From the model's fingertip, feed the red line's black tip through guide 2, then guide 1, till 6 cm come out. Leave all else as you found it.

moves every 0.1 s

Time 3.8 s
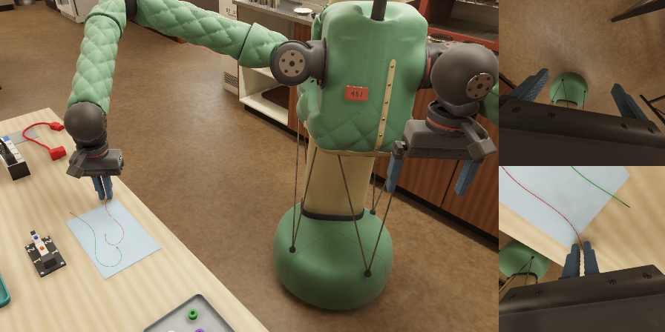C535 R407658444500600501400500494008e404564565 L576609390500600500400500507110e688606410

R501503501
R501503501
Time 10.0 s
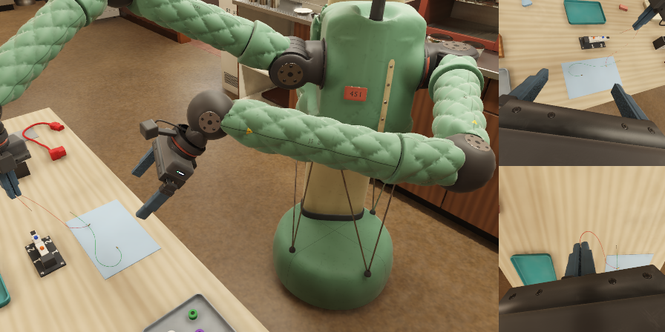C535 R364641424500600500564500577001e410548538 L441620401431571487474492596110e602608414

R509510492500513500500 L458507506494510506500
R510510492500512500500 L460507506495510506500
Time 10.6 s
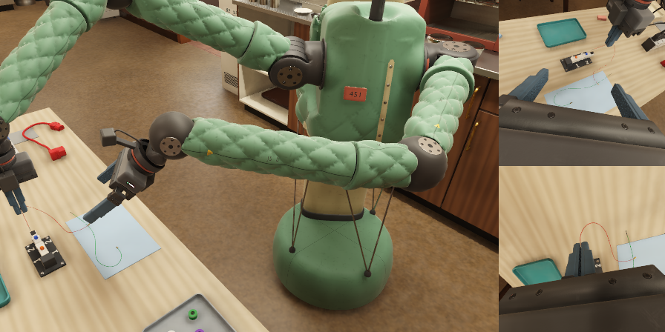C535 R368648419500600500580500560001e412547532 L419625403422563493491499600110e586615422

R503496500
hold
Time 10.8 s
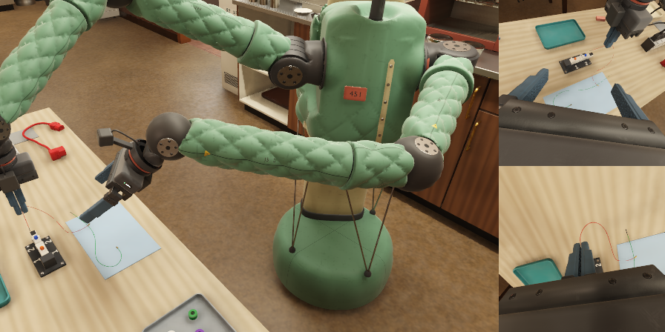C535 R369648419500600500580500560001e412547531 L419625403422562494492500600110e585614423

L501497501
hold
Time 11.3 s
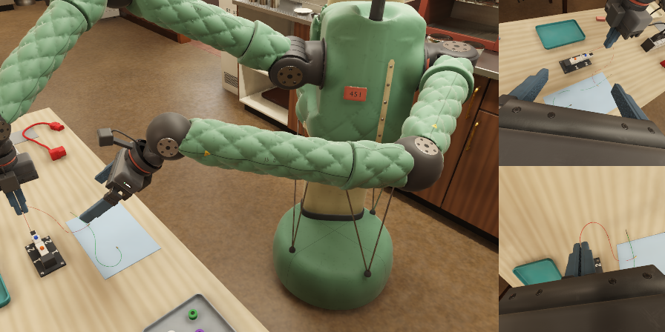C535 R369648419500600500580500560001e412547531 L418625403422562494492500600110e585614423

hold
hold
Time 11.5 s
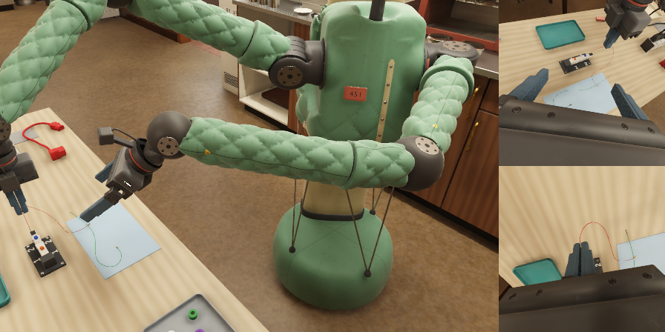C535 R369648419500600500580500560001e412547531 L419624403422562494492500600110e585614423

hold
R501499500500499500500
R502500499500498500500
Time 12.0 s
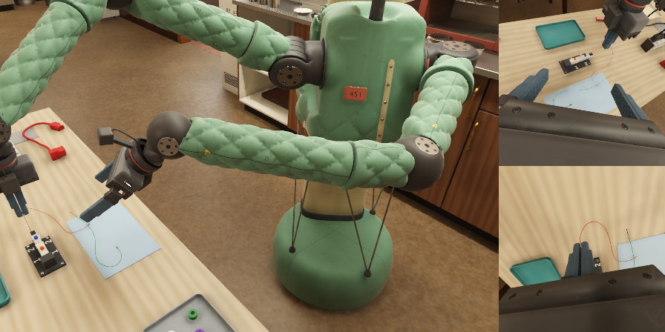C535 R369649418500600500578500562001e411548531 L419624403422562494492500600110e585614423

R503502499500497500500
R503501499
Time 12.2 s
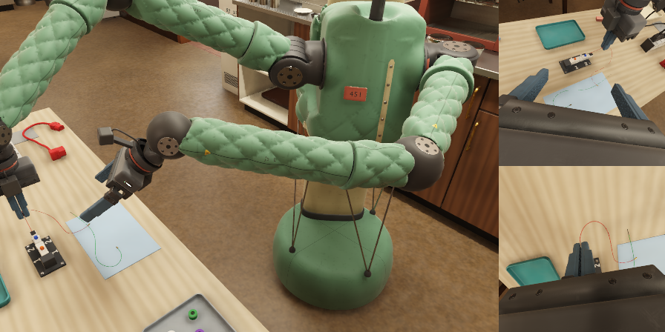C535 R370650418500600501577500564001e411548530 L419624404422562494492500600110e585614423

R502499500499498500500
hold
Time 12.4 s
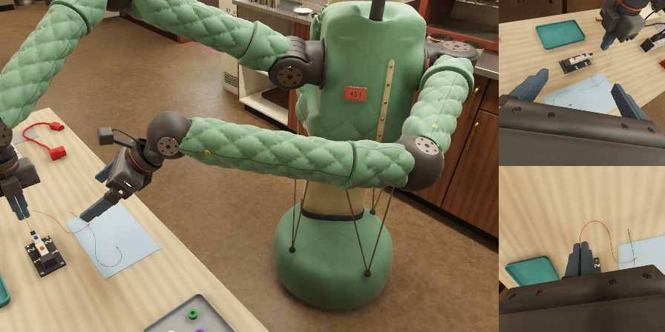C535 R370650417500600500576500565001e411549530 L419624404422562494492500600110e585614423

R501497502500500500500
hold
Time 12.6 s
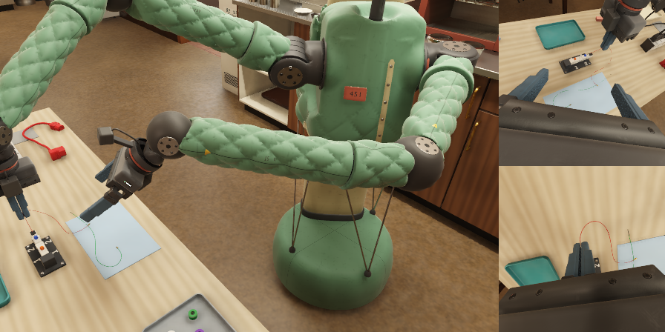C535 R370650417500600500577500564001e411549530 L419624404422562494492500600110e585614423

hold
R502498500
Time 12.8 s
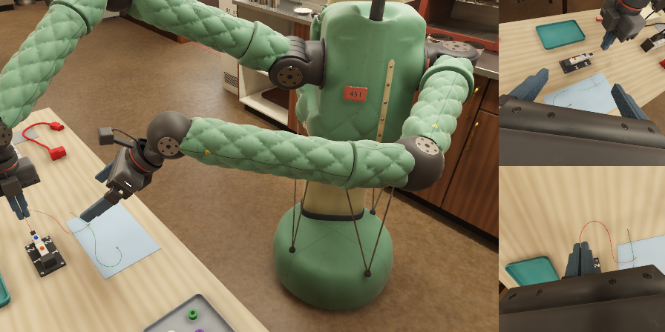C535 R370650417500600500577500564001e411549530 L419624403422562494492500600110e585614423

hold
R502498500500499500500
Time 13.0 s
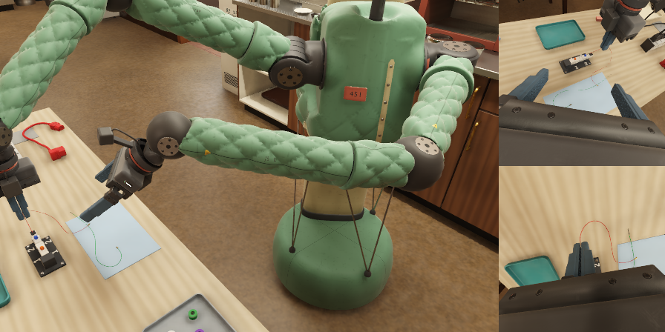C535 R370650417500600500577500564001e411549530 L419624404422562494492500600110e585614423

R503498500
R503498499
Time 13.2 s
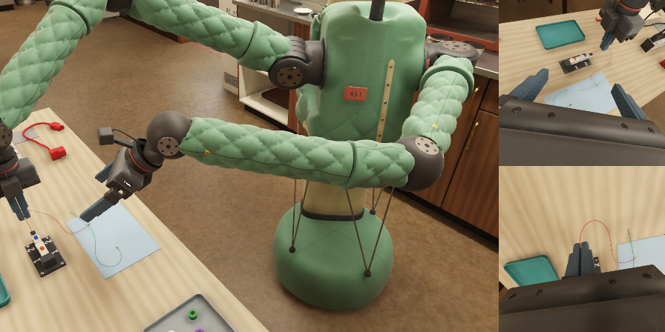C535 R370650417500600500576499565001e411549530 L419624404422562494492500600110e585614423

R504498499
R505498498
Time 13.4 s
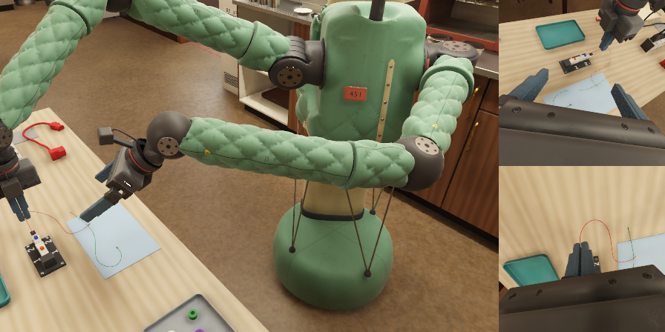C535 R371650416500600500576499565001e411549529 L419624404422562494492500600110e585614423

R505500497500500501500
R506501496501500502500
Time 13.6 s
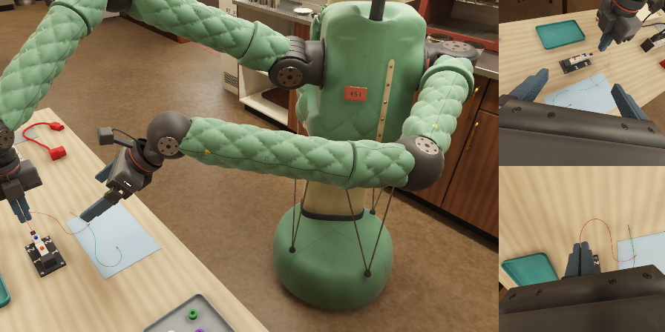C535 R372651415500600501576500565001e411549528 L419624404422562494492500600110e585614423

R507503495502500502500
R507502494503500503500
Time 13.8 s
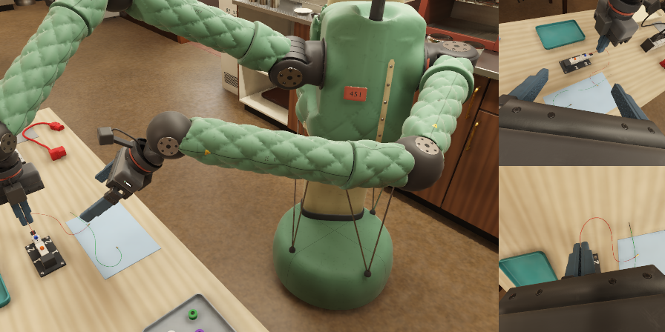C535 R373652414498600503576500565001e412548526 L419624404422562494492500600110e585614423

R507501494504500503500
R508498494504500504500
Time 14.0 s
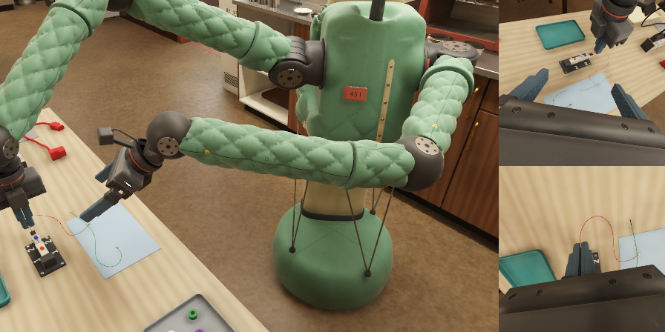C535 R374652412496600506576499565001e414546522 L419624403422562494492500600110e585614423

R508498495504500504500
R507497495503500503500
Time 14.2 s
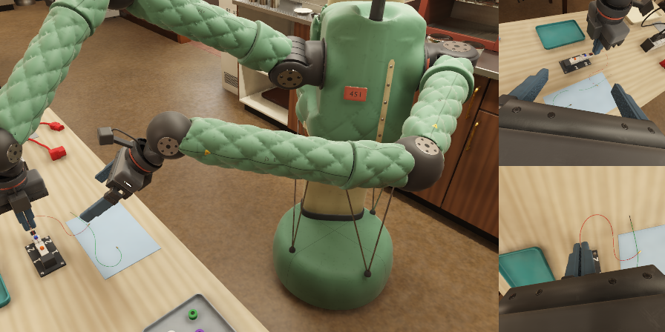C535 R375652411493599509576500565001e415545519 L419624404422562494492500600110e585614423

R506497495
R504498497
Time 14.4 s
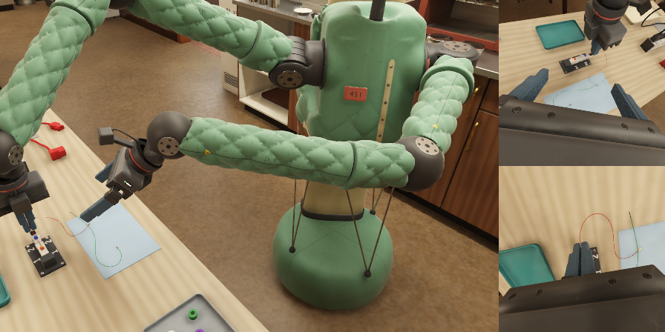C535 R376652410492599509576500565001e417544516 L419624403422562494492500600110e585614423

R503498499e502505485
Re502505486
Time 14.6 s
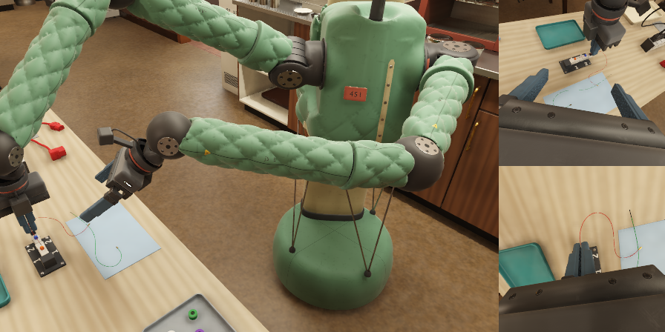C535 R376652409493599509576500565001e417543516 L418624404422562494492500600110e585614423

hold
hold
hold
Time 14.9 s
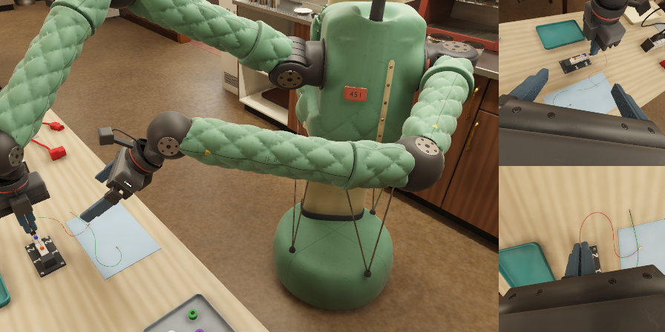C535 R377652409493599509576500565001e417543515 L419624403422562494492500600110e585614423

R502498500
R503498499500501501500
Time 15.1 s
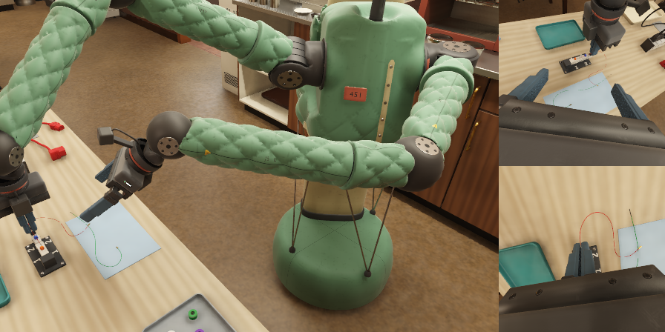C535 R377652409493599509576500565001e417543515 L419624404422562494492500600110e585614423

R504498499
R504497500500501500500 L502498501
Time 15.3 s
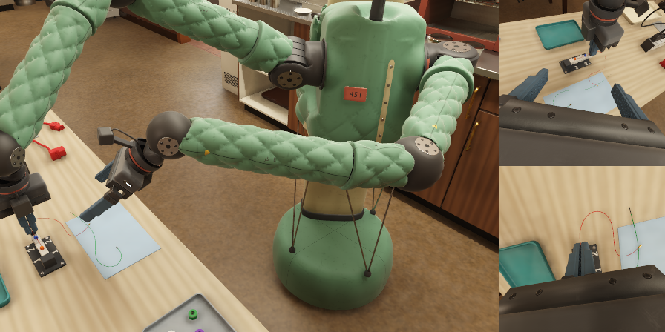C535 R377652409492599509577500564001e418542514 L419624404422562494492500600110e585614423

hold
R501498501500501500500
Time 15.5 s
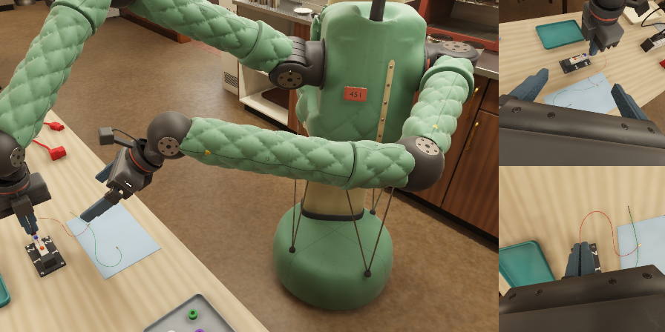C535 R378652409492599509577500564001e418543514 L419624404422562494492500600110e585614423

hold
hold
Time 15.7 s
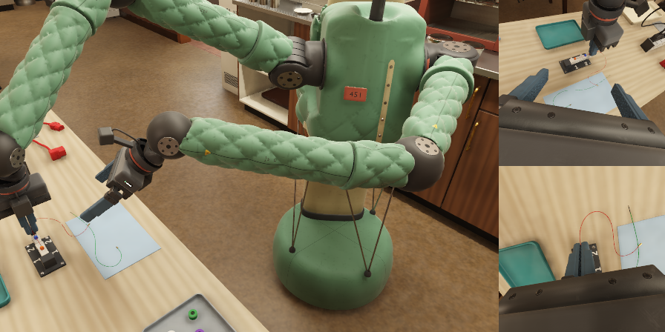C535 R377652409492599510577500563001e418543514 L419624403422562494492500600110e585614423

hold
R502498501
R502498500
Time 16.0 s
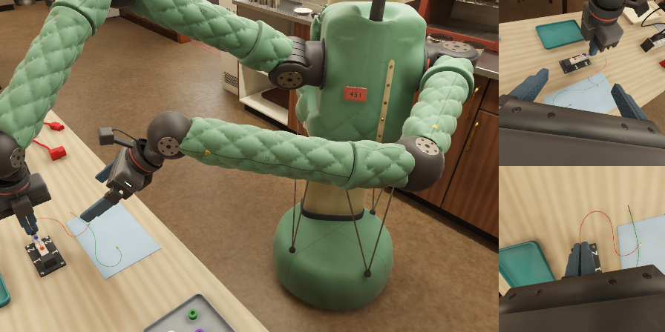C535 R378652408492599510577500563001e418543514 L419624403422562494492500600110e585614423

R504497498498500499500
R505497497496499497500
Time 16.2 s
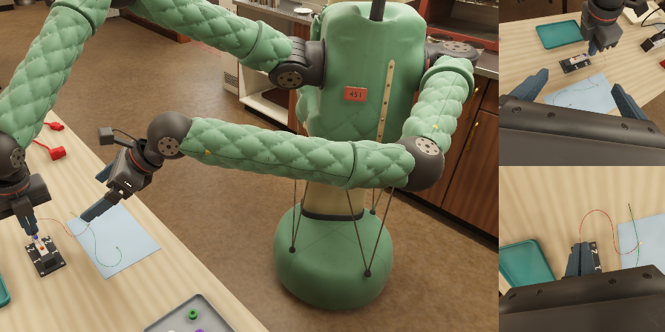C535 R378652408493599508577500563001e418543514 L419624403422562494492500600110e585614423

R505498496495499496500
R505498496495499495500
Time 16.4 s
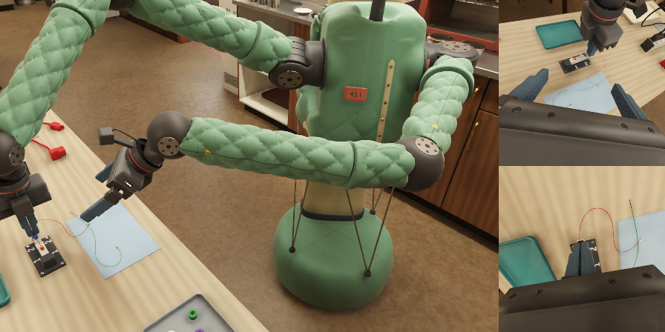C535 R379652407496600504577500564001e416544516 L419624404422562494492500600110e585614423

R505498496495499496500
R505498498496499497500
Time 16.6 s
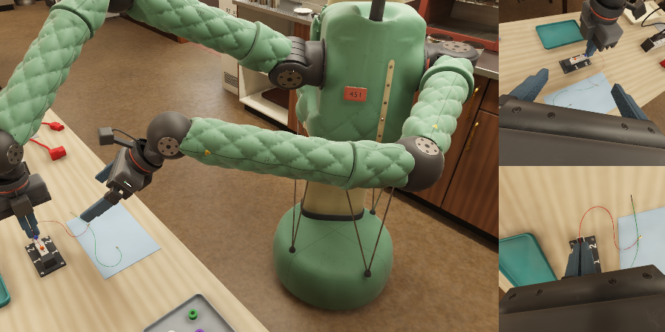C535 R380652406499600501576500565001e415546518 L419624403422562494492500600110e585614423

hold
hold
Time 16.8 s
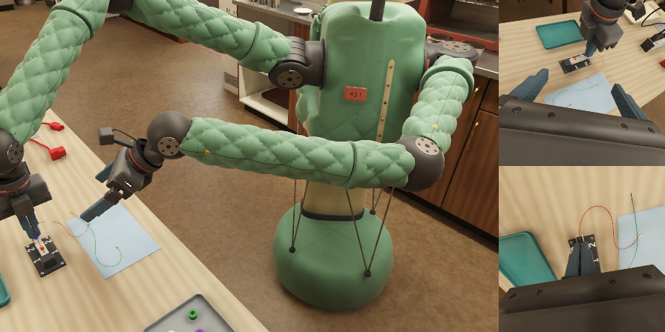C535 R380652406500600500576500565001e414547519 L419624403422562494492500600110e585614423

hold
R501498501500500500513
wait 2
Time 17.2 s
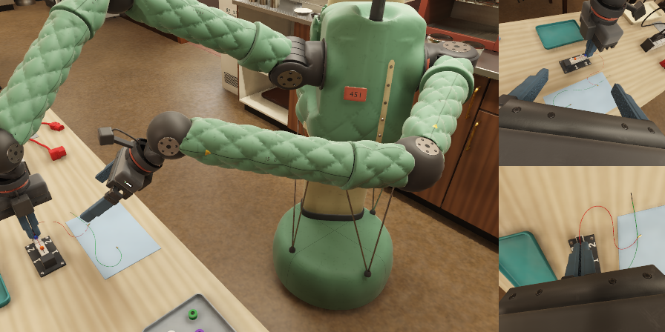C535 R380652405500600500576500565003e414547519 L419624404422562494492500600110e585614423

R501497501
hold
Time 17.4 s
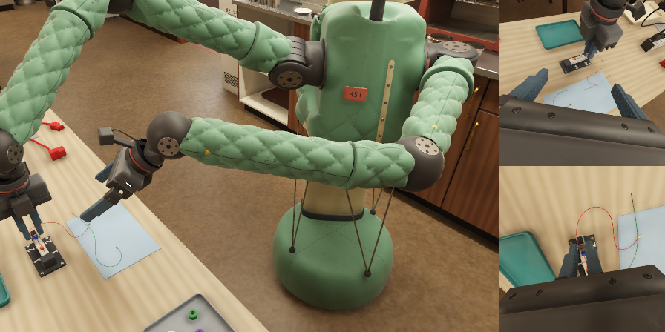C535 R380652405500600500576500565014e414547519 L419624404422562494492500600110e585614423

hold
R502497501
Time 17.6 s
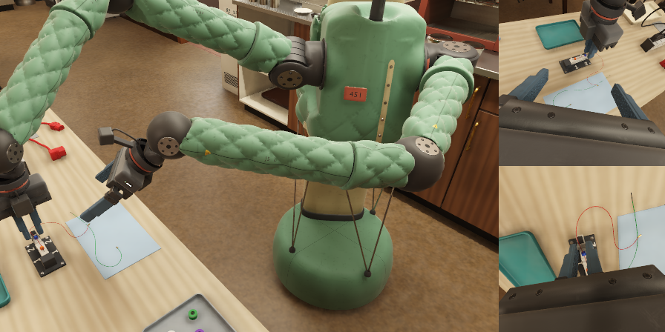C535 R380652405500600500576500565014e414547519 L419624404422562494492500600110e585614423

R502495500
R505493497
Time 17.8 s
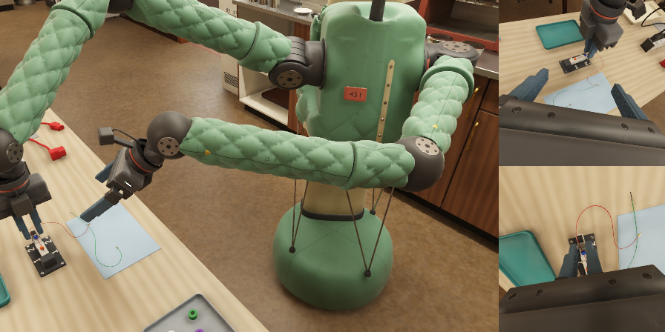C535 R380652405500600500576500565014e414547519 L419624403422562494492500600110e585614423

R510492491499500499500
R515493485498500498500
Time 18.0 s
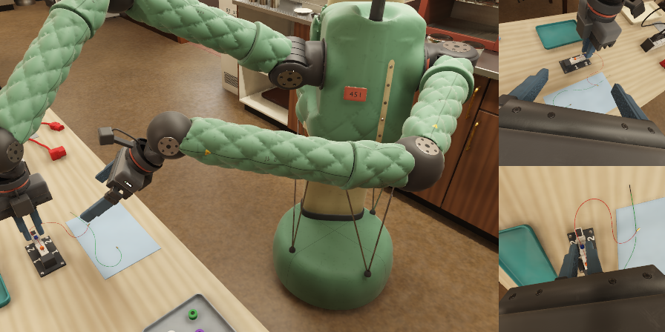C535 R383650403501600499576500565014e415547518 L419624403422562494492500600110e585614423

R519495481497500498500
R520497480497500498500
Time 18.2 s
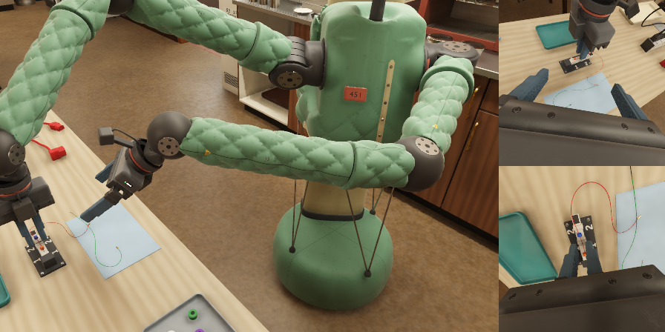C535 R386650398503600497576500565014e415547516 L419624403422562494492500600110e585614423

R519499481497500498500
R514501486498500498500
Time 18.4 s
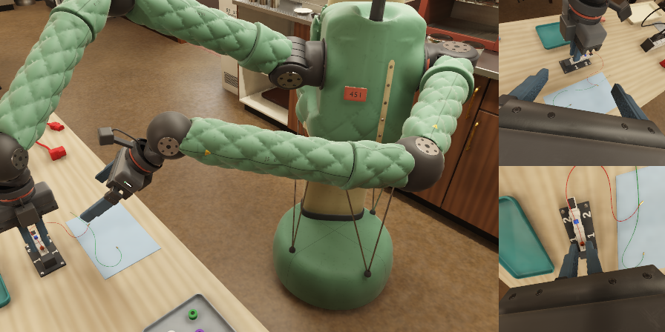C535 R390651394504600496576500565014e416547513 L419624403422562494492500600110e585614423

R509503493
R505503497
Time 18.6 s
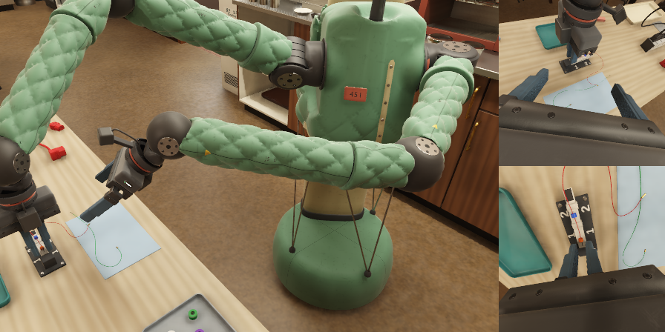C535 R391652393505600495576499565014e416548511 L419624404422562494492500600110e585614423

R502502500
hold
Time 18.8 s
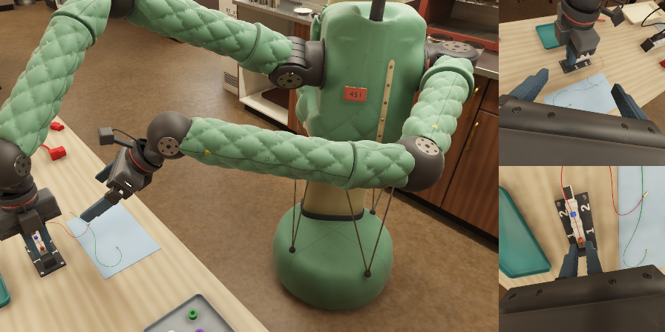C535 R391653392505600495576499565014e416548511 L419624403422562494492500600110e585614423

hold
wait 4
R501497502
